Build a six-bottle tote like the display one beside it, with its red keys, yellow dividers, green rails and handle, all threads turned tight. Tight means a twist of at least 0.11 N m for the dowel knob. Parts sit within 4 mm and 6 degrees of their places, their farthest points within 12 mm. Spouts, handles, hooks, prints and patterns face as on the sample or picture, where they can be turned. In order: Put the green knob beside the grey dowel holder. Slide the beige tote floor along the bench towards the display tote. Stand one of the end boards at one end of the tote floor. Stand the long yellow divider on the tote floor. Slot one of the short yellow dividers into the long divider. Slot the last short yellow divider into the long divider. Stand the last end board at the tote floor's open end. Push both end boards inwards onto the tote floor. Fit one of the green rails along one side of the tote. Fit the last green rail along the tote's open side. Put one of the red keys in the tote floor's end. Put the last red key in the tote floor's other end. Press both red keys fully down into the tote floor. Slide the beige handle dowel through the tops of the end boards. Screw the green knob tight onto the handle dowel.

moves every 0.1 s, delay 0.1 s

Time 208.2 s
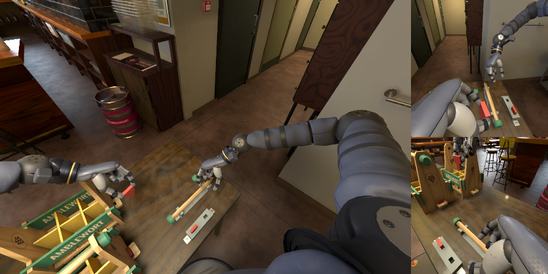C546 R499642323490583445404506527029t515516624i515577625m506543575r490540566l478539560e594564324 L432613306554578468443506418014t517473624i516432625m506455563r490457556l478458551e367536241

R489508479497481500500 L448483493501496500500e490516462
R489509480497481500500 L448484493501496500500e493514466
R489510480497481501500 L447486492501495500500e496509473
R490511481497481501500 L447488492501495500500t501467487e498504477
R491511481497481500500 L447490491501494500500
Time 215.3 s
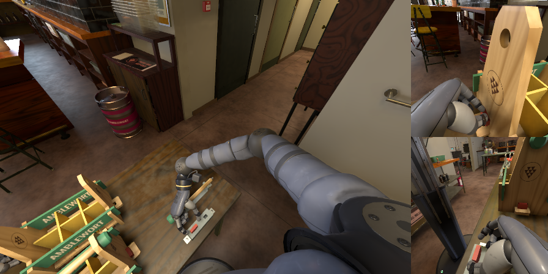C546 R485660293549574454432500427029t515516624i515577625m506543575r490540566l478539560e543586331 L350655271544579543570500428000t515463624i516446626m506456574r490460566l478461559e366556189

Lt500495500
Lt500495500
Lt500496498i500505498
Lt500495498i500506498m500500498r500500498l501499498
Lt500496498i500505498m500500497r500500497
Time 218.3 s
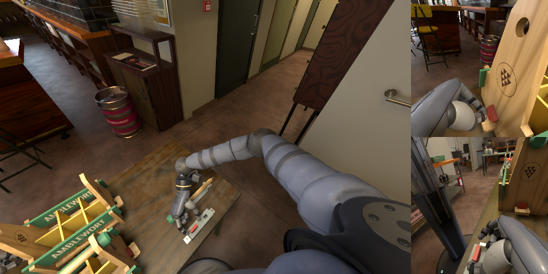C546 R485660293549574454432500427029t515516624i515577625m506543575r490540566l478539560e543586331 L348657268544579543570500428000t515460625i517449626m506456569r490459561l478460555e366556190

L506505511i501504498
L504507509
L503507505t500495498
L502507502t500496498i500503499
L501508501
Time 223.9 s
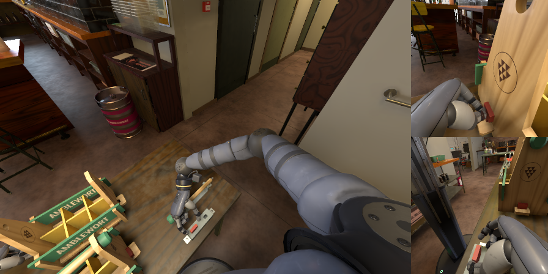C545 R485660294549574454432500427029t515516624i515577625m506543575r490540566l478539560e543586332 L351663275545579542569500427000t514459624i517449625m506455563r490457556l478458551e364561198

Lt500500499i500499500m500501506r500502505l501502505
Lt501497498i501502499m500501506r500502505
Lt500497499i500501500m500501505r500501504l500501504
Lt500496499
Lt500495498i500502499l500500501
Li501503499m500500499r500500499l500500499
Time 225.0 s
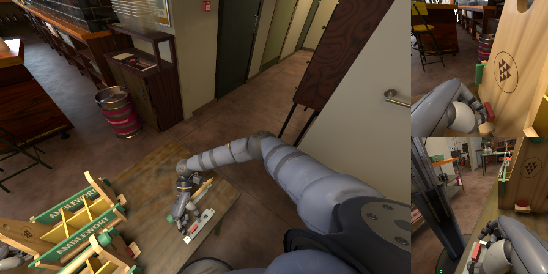C546 R486664293549574454431500427029t515516624i515577625m506543575r490540566l478539560e543588330 L351663274545579542569500427000t514461624i518450625m506456569r490459561l478460556e364561197

R500505500
Lt501496499i500501500
hold
hold
Rt500506500i500496500 Li500501499
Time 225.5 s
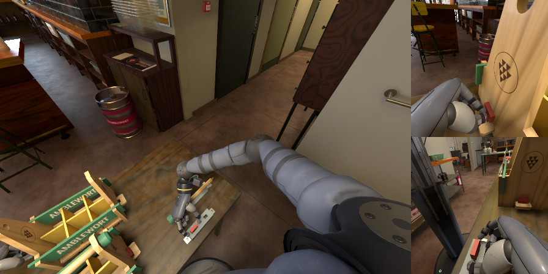C546 R485666293549574454431500427029t515516624i515577625m506543575r490540566l478539560e542590329 L351663274545579542569500427000t514461624i518450625m506456569r490459561l479460555e364561197

hold
Ri500496500
Rt500504500i500496500
Rt500504500i500496500 Li501500500
Ri500496500 Lt500497499
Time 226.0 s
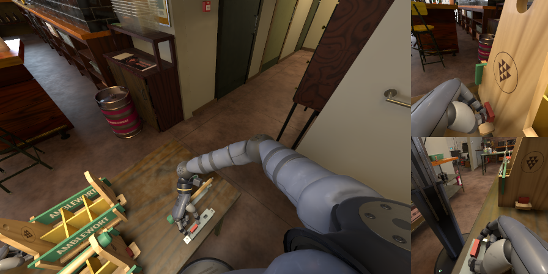C546 R485666293549574454431500427020t515523624i515572625m506543575r490540566l478539560e542590329 L351663274545579542569500427000t514461624i518450625m506456569r490459561l479460555e364561197

Rt500504500i500496500 Li500499500
Rt500501500i500499500 Li500499500
Rt501512497i502489497m500500498r500500499l501500499 Lt500497498
Rt502525492i503476492m500500497r500500497l501500497
Rt503534487i505467487m500500497
Rt503533487m500500497r500500497 Lt500496499
Rt503533486i506467487m500500497r500500497l501500498 Li500499500
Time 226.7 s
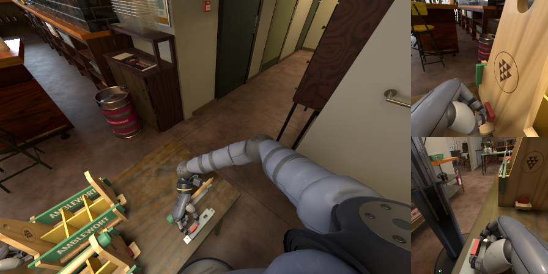C546 R485666293549574454431500427014t515527624i515569625m506543572r490540564l479539557e542590329 L351663274545579542569500427000t514462623i518451625m506456569r490459561l479460555e364561197

Ri506468487m500500497l501500498
Rm500500497r500500497l501500498
Rt503532487m500500497r500500497l500500498
hold
R500493500m500500497r500501497l500500498
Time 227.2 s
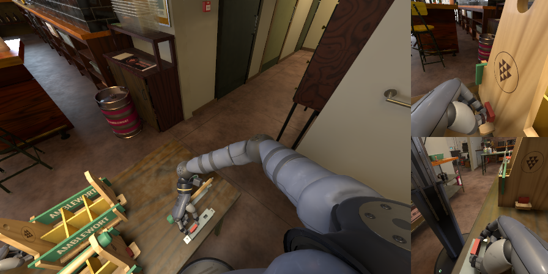C546 R485666293549574454431500427013t516528624i514569625m507543567r490540560l479540555e542590329 L351663274545579542569500427000t514461623i518451625m506456569r490459561l479460555e364561197

R500479500e506486508
R494471502500503501500e506481510
R484473505500509501500m500501498r500501499l500501499e506486507 Lt500497499
R474478507499515500500e503493503
R469484509499518500500e500497501
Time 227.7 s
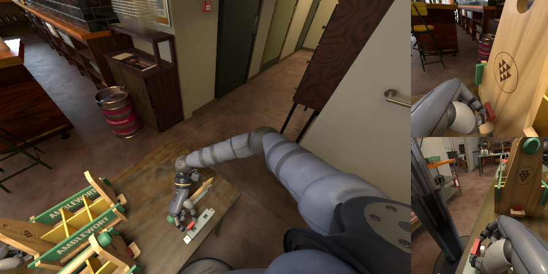C546 R482656294545575451427500432013t516528624i514569625m507544564r490541557l479540552e544584332 L351663274545579542569500427000t514462623i518451625m506456569r490459561l479460555e364561197

R467489510499519500500m500501499r499501499l500501499e499499500
R467492510499520500500e498500500
R467493510499520501500
R468493511499520501500
R468495511499520500500
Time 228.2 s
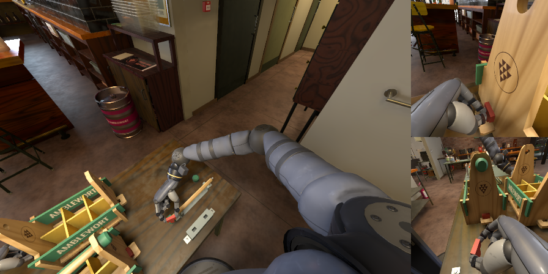C546 R464650299526574437408499461014t516528624i514569625m507545562r490542556l478541551e543583333 L351663274545579542569500427000t514462623i518451625m506456569r490459561l479460555e364561197

R468497511500520500500
R469498511500520500500
R470500511500519500500e493499500
R470501512500519500500e491498500
R469502512500520500500e490498500
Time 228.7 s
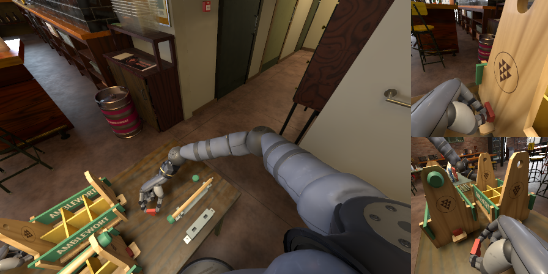C546 R446648304502573431400499496014t516528624i514569625m507545562r490542556l478541551e541584332 L351663274545579542569500427000t514462623i518451625m506456569r490459561l479460555e364561197

R469503513500520500500e488498499
R469504513500520500500e485497499
R470506513501520500500
R470507512501520499500
R469507513501520499500
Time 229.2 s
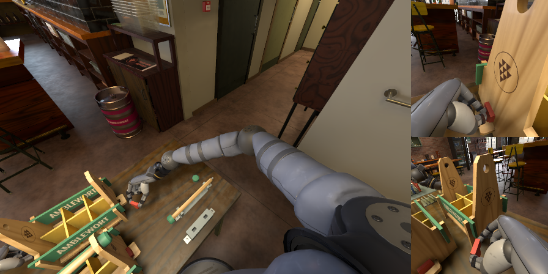C546 R428650311477573435405500532014t516528624i514569625m507545562r490542556l478541551e533583331 L351663274545579542569500427000t514462623i518451625m506456569r490459561l479460555e364561197

R468509514501519499500
R469510514501519500500 Li500498500
R470510513501519500500
R474509512501517499500
R479507511501513499500t502532487i506467486r500501500e467489486
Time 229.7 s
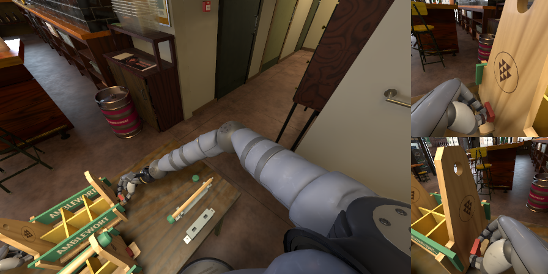C546 R410655318457573447423500563014t516528624i514569625m507545562r490542556l478541551e515576328 L351663274545579542569500427000t514462623i518451625m506456569r490459561l479460555e364561197

R487505507501508500500e481496490
R495503503501504500500e491499495
hold
hold
hold
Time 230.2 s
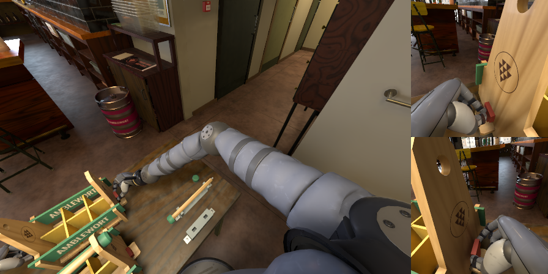C546 R403658322451574454432500573014t513528624i516569625m507545562r490543556l478541551e506573324 L351663274545579542569500427000t514462623i518451625m506456569r490459561l479460555e364561197

hold
R500501498499501500500
R499502498499503499500
R498503497499504499500t506532487
R498502497498504500500e495500497
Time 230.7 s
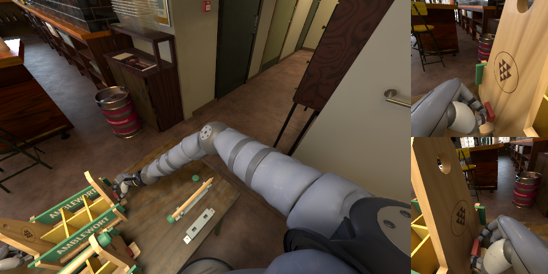C546 R403658321450574455434501575014t513528624i516569625m507545562r490543556l478541551e504572323 L351663274545579542569500427000t514462623i518451625m506456569r490459561l479460555e364561197

R498503497498504500500
R499503498498503499500e498502498
R499505498499502499500
R499508498
R499508498t507532487
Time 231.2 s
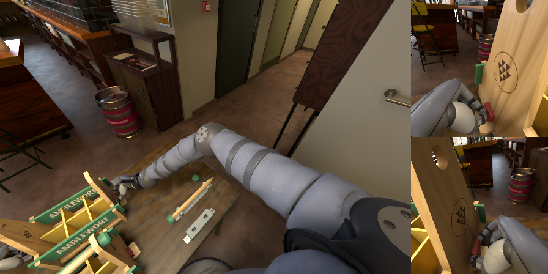C546 R402660320448573456438504579014t513528624i516569625m507545562r490543556l478541551e502573322 L351663274545579542569500427000t514462623i518451625m506456569r490459561l479460555e364561197

R500509498
R499510498
R499509497
Rt503533487i503468487
hold
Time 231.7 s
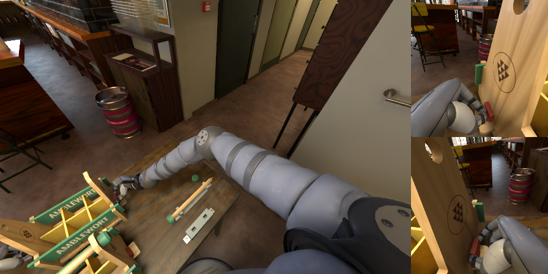C545 R402661321448573456439504579014t516527624i517568625m507545562r490543556l478541551e502575322 L350663274545579542569500427000t514462623i518450625m506456569r490459561l479460555e363561198

hold
hold
R499504497499499501500
R500500499497498502500
R501499500497498503500
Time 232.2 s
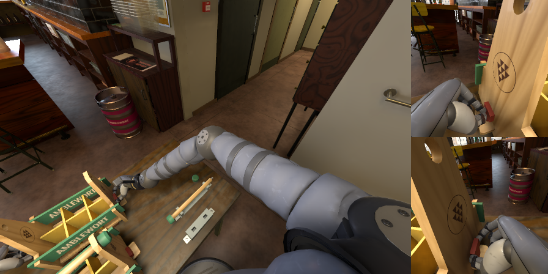C545 R402661321448573455438504579014t515528624i519569625m507545562r490543556l478541551e503575322 L350663275545579542569500427000t514462623i518450625m506456569r490459561l479460555e364561198

R501499501498498503500
R501502500
R500505500499500501500
R500507500
R500509499t506533486i502467486
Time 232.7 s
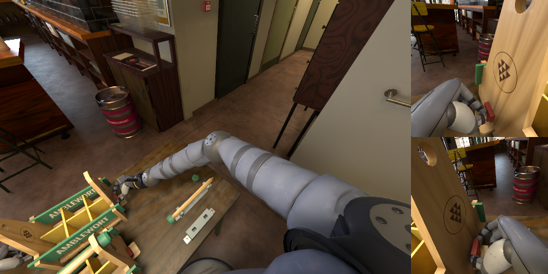C546 R402661321446569451436504577014t514528624i519569625m507545562r490543556l478541551e508581322 L351663274545579542569500427000t514462623i518450625m506456569r490459561l479460555e364561197

R501508499
R501507499
hold
hold
R499506497501500498500
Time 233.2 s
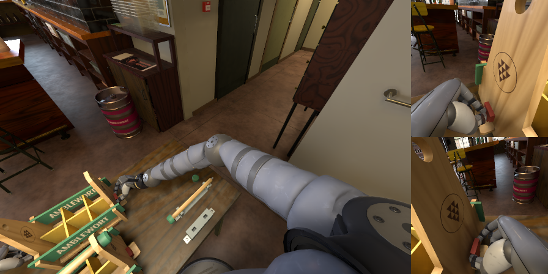C545 R402662322446569452436504577014t516528624i517569625m507545562r490543556l478541551e509583322 L350663274545579542569500427000t514462623i518451625m506456569r490459561l479460555e364561197

R499505497503500496500
R499505496503499496500t502532487
R498505497503499496500
R499503498
R500501498e499497500
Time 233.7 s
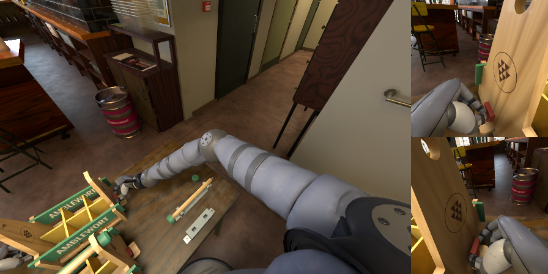C545 R402662321449573455436503577014t517528624i516569625m507545562r490543556l478541551e504578322 L350663274545579542569500427000t514462623i518450625m506456569r490459561l479460555e364561197

hold
R500502499
hold
R500502499500501500500
hold
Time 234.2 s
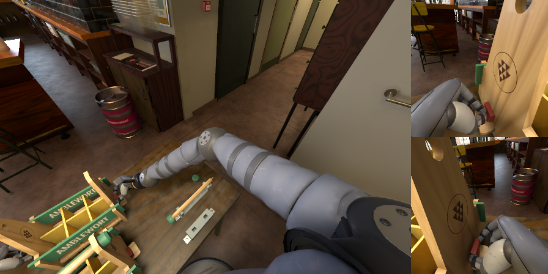C546 R402661321449574455436503577014t516528624i516569625m507545562r490543556l478541551e504577322 L351663274545579542569500427000t514462623i518451625m506456569r490459561l479460555e364561197

hold
Rt501525491i503474491 L499497499
Rt500509498i501491498 L498494498
Rt500499500i500501500 L500490499
R500501499t500498500i500502500 L503488501
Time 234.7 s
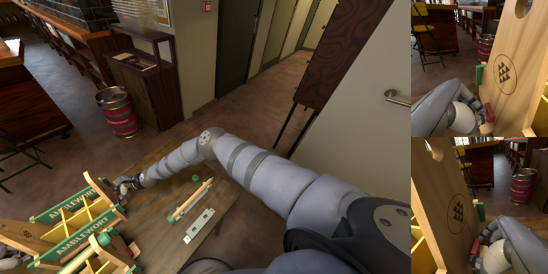C546 R402661321449573455437503577015t515527624i516569625m507545562r490543556l478541551e504577322 L350661274545579542569500427000t514462623i518451625m506456569r490459561l479460555e364560196

R500497499502498499500t500497500i500503500 L506489503
R501492500503497498500t500496500i500503500 L507492504
R501489501504497498500 L505496504
R501488503504497498500
R501488502504497498500t500497500m500499505r500499502l500500503 L501500500
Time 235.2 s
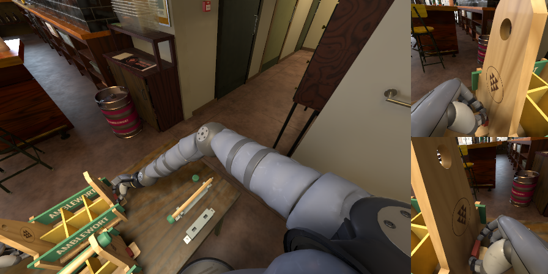C546 R403659321452576456434502575022t515523624i516574625m507545562r490543556l478541551e503572322 L353657275545579542569500427000t514462623i518451625m506456569r490459561l479460555e365557193

R501490501503498499500i500499500m500498507r500498506l500499503 Li500499500
R501494500502499499500i499499500m500498508r500499504l501498506
Ri499500500m500500506
Rm500500505r500498503l500500503
Rr500498504l500500502
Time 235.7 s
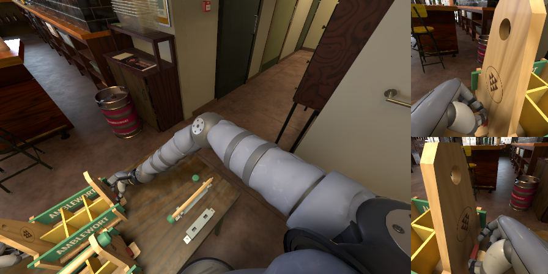C546 R403655322455579459432500573023t515520624i515573625m507543571r490541561l478539557e501565323 L353657275545579542569500427000t514462623i518451625m506456569r490459561l479460555e365557193

Rt500503500i500497500r500499505l500500502 Li500498500
Rt500504500i500496500l501499502 L500499500i500498500
R500500499i500496500 L499499500i500498500
Rt500503500i500496500 Li500498500
R499500500t500503500i500496500 Li500498500
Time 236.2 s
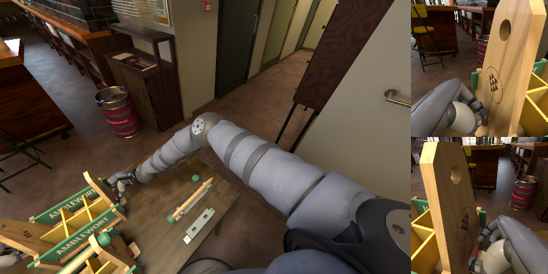C546 R403655322455579459432500573018t515523624i515570625m507543574r490540566l479539560e500565323 L353657275545579542569500427000t514462623i518451625m506456569r490459561l479460555e365557192

Ri500496500 Li500498500
R500501500t500503500i500496500 Li500498500
R500502500i500496500 L500501500i500498500
R500502500t500503500i500496500 Li500498500
R500502500i500496500 L501502500i500498500
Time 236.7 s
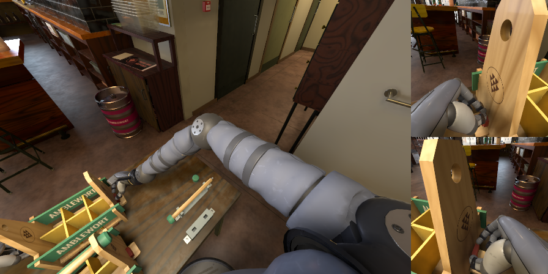C546 R403655322455579459432500573012t515527624i515565625m507543574r490540566l479539560e500565322 L353657275545579542569500427000t514462623i518451625m506456569r490459561l479460555e365557193

R500503500t500503500i501495500 L501502500i500498500
R500504500t500503500i501495500 L500503500i500498500
R500504499t500503500i501495500 L500504500i500498500
R500505498t499503500i500495500 L501505499i500498500
R499508496t499503500i500495500 L501506499t500495498i500500499
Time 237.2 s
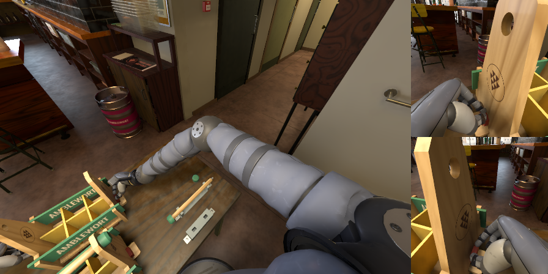C546 R402657322455579459432499573005t516531624i516559626m507543574r490540566l479539560e500567322 L353658275545579542569500427000t514462623i519451625m506456569r490459561l479460555e365558194

R499511496t499499500i500494500 L501509499t501491496i501505497m500500499r500499499l500499499
R500513495i501493499 L502511500t501490496i502507496m500500497r500499498l500499498
R500515495t500504499i501493497r500500499 L502513500t500491496r500500497
R500518495t500509498i501490496m500500498r500500497l500500498 L501515500t499493497m500500497r499499497l500499498
R501520495t500514497i502486494m500500497l501500497 L501516501t499493498i499509496m500500497l500499498
